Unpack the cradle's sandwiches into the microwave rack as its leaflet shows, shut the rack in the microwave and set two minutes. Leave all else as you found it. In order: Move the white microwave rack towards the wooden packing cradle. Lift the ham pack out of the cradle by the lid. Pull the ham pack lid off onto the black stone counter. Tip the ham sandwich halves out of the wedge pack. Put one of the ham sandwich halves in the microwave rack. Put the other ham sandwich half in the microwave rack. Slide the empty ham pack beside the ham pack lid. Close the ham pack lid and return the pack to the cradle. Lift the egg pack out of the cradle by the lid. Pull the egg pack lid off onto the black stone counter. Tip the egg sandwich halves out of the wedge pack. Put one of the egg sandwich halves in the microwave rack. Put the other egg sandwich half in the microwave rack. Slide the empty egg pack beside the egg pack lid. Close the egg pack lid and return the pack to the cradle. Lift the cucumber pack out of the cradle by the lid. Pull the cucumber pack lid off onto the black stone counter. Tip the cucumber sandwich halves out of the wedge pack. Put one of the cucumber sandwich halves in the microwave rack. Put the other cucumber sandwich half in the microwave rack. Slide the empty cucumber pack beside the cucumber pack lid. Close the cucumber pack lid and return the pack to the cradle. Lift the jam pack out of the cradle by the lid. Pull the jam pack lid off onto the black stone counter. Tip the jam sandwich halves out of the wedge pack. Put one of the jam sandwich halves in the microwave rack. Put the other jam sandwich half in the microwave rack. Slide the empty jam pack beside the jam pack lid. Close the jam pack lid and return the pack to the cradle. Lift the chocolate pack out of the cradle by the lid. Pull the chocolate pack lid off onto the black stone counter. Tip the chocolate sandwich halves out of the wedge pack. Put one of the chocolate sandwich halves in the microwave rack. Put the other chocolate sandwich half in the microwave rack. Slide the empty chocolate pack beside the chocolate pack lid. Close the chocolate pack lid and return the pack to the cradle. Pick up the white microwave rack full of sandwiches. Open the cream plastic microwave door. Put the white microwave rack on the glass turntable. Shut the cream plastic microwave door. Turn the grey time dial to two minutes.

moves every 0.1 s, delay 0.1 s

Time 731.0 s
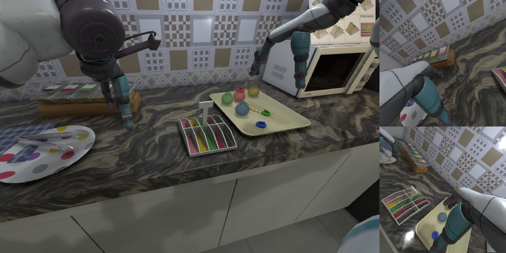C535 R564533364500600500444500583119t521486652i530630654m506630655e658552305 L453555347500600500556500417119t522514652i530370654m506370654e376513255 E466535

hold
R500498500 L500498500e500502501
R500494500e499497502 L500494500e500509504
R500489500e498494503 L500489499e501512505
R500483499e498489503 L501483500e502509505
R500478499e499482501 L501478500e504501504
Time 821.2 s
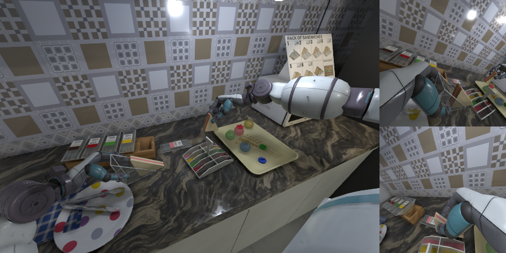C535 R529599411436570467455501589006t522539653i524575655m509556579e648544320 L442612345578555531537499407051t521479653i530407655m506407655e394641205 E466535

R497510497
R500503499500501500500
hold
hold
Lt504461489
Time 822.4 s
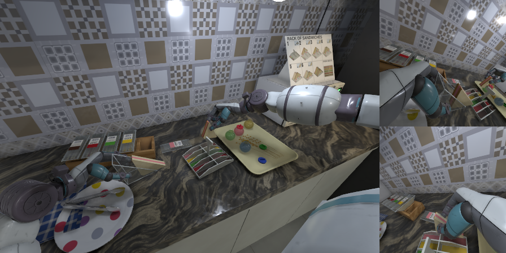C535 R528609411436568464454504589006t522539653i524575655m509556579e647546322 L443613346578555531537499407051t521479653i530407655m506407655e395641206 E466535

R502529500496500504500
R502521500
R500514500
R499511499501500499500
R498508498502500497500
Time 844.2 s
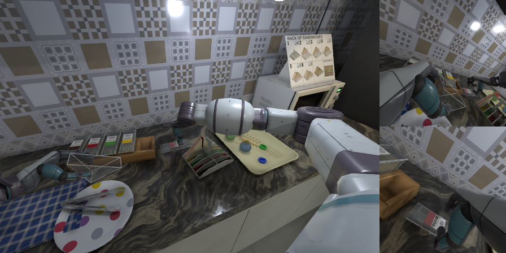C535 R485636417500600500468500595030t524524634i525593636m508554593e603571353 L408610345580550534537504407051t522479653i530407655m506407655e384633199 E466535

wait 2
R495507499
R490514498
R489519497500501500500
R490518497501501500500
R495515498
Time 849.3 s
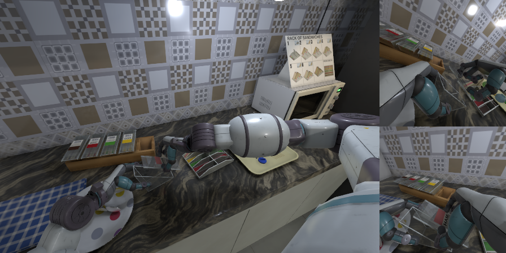C535 R471624364452585480461499592026t524526634i525590635m509556579e623570341 L456634351581550532537500407051t522479653i530407655m506407655e409650203 E466535

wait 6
L500500499
hold
hold
hold
R494501493
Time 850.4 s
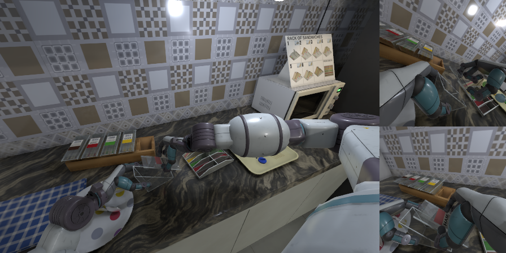C535 R471624364452585480461499592026t524526634i525590635m509556579e623570341 L456634351581550532537500407051t522479653i530407655m506407655e409650203 E466535

R489502486499500499500
R485503481498500499500
R485504483498500499500
R488506487499500499500e487506507
R493507493e492504504
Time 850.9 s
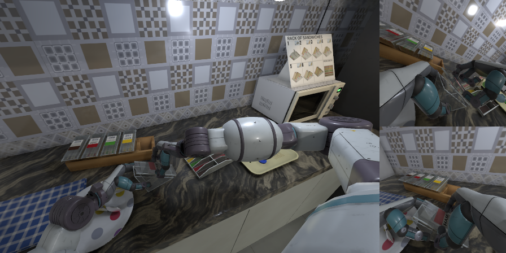C535 R465625357452585478461502592026t524526634i525590635m509556579e619574344 L456634351581550532537500407051t522479653i530407655m506407655e409650203 E466535

R496506497
R497508498 L500501500
R496508499
R495510498
R494511497
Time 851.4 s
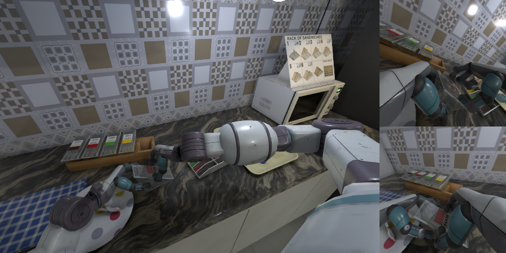C535 R463628356453585478461502592027t524526633i525590634m509556579e615576345 L455634351580550532537500407051t521479653i530407655m506407654e409650203 E466535

R494513497
R494512498
R495511499 L503499501500500499500
R496508499 Lt508461489
R498504500
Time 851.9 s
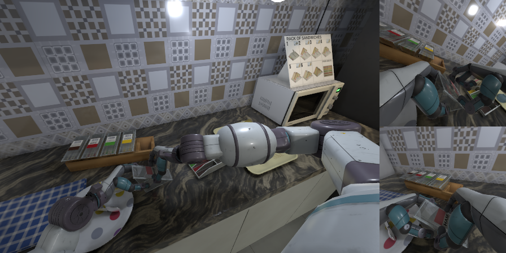C535 R462629356452585479461501592027t524525633i525590633m509556579e614578345 L455634351580550533538500407051t519478653i530407655m506406654e408650203 E466535

R499502501
R500500501 L503499501
R501499500
R501499500
hold
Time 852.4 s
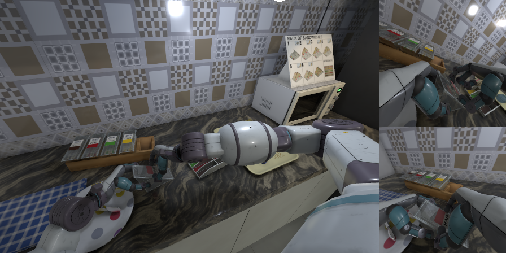C535 R463628356453585478461502592027t524526633i525590634m509556579e616577345 L456634351580550532538500407051t521479653i530407655m506407654e409650202 E466535

hold
hold
R500498501
R501497501
R501497501
hold
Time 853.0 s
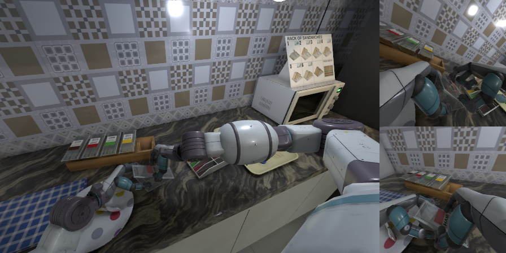C535 R464628356453585478461502592027t524526634i525590635m509556579e616576345 L456634351581549532537500407051t522479653i530407655m506407654e409650203 E466535

hold
hold
Lt502480497i499513498m500507499
Lt499500500i500501500m500501500
Lt500501500i500499500m500499500
hold
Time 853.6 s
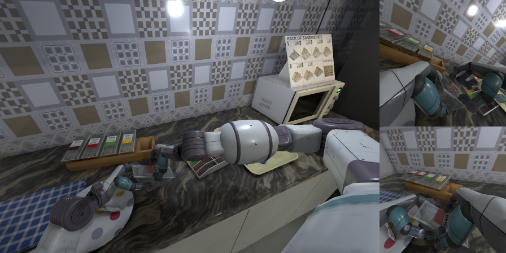C535 R464627356453585478461502592027t524526634i525590635m509556579e616576345 L456634351581549532537500407054t523480653i530405655m506406655e409650203 E466535

Lt500500499i500499500m500499500
Lt500501500
Lt500505500i500496500m500496500
Lt499508500i500492500m500491499
Lt499508500i500489500m500488499
Lt499508500i500489500m499489500
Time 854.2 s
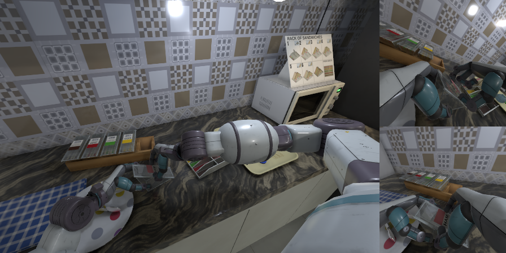C535 R464627356453585478461502592027t524526634i525590635m509556579e616576345 L456634351581550532537500407067t522486653i530398655m506399654e409650203 E466535

Lt499506500
Li499498500m500498500
hold
hold
L495497498
L485491494
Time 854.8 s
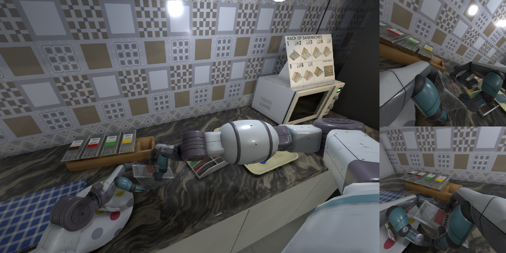C535 R464627356453585478461502592027t524526634i525590635m509556579e616576345 L456634351581550532537499407082t521493653i529391655m506391654e409650203 E466535

L472483489
L462476484
L456471482
L455469481501500498500
R502494501 L456468482501500496500
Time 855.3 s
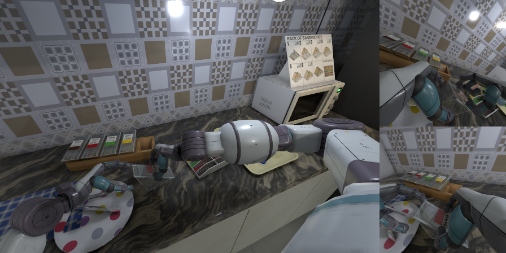C535 R464627356453585478461502592027t524526634i525590635m509556579e616576345 L439623344581550533538500407082t521494653i529391655m506391654e399645198 E466535

R505483502t502521493i504480491 L457467482502500494500
R508470504 L458465482503501494500
R510460505500499500500 L459465482503501493500
R506456509501496499500e507475502 L459465482503500493500e487489489
R500456515503491498500 L459465482503500493500
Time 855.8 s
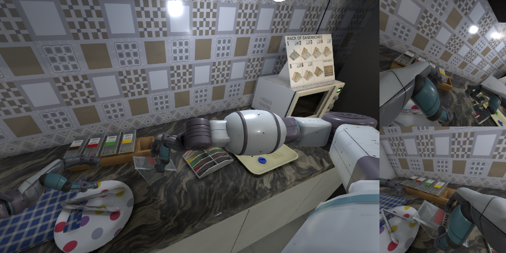C535 R467614358453585478460502592026t524526634i526589635m509556579e619571344 L417605335585540534538500407082t521494653i529391655m506391654e387636190 E466535

R491462519505486497500 L463470484503500494500
R485472522506483497500 L471477489502500495500
R480479522506482497500 L482486493501500496500
R480482522507482497500 L491492497
R480482521507482498500 L496496499
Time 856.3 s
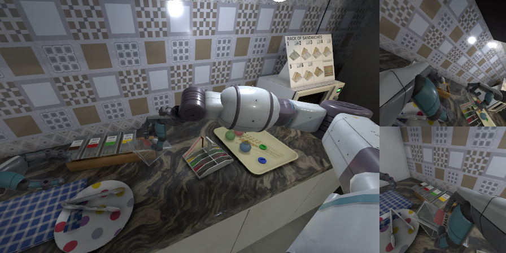C535 R461598367464590475438496578026t524526634i526589635m509556579e614564349 L403593329588531536538500408082t521494653i529391655m506391654e383632186 E466535

R481483521507482498500
R482485521507482497500
R483488521507482497500
R485492521507482497500e475496512
R488495521507482497500
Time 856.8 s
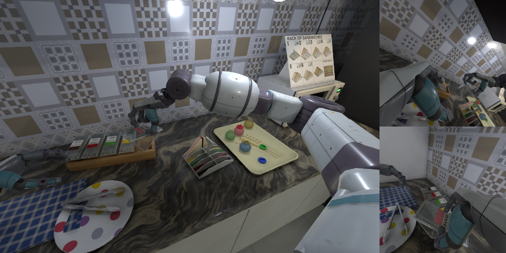C535 R453591378477594477416492553026t524526634i526589635m509556579e601563356 L402592329588531536538500407082t521494653i529391655m506391654e382632186 E466535

R490498521507482497500
R491501521507482498500
R491503521507482498500
R492504521507482497500
R492503520507482496500
